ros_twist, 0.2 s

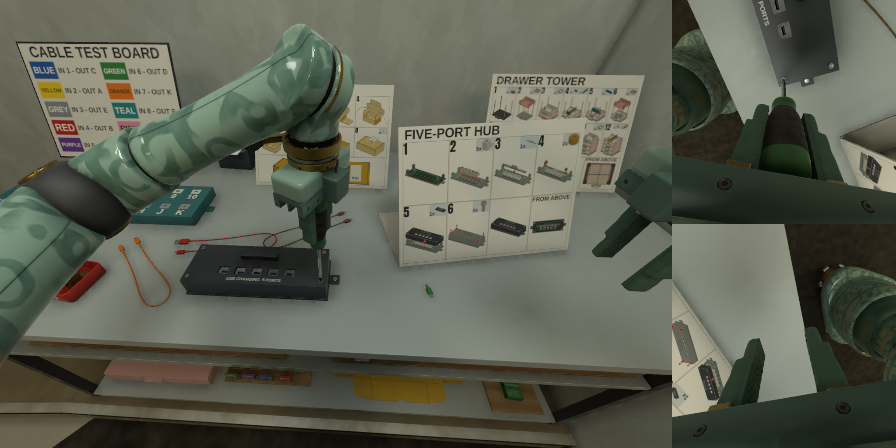R 376 -322 233, 0 0 -100, -100 0 0, 38. L 463 48 191, 1 1 -100, 87 -49 0, 29. Base. Camera 174 4 467, 74 4 -68, 5 -100 0

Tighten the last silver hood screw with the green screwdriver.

right_twist: {linear: {x: 0.000, y: 0.000, z: 0.000}, angular: {x: 0.00, y: 0.00, z: 0.00}}
right_gripper: {position: 0.038}
left_twist: {linear: {x: -0.002, y: -0.001, z: 0.000}, angular: {x: 0.01, y: 0.02, z: -0.07}}
left_gripper: {position: 0.019}
cmd_vel: {linear: {x: 0.000, y: 0.000}, angular: {z: 0.00}}
